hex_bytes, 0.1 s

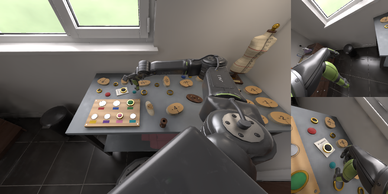R -79 469 494, 0 100 -1, -59 0 81, 22, tips 17 21 107, 17 73 107, 7 43 74, -10 40 66, -21 39 59. L -573 160 13, 0 100 0, 57 0 -82, 96, tips 15 12 123, 21 -106 124, 4 -106 125, -13 -107 122, -28 -104 102. Base. Head -35 49. Camera 521, 0 76 65, 100 0 0

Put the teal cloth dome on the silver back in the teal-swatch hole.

80580C84D800800800C3E800800800800800800800800800800800800800800800800800800800800800000800800800800800800800800800800800800800800800800800800800800
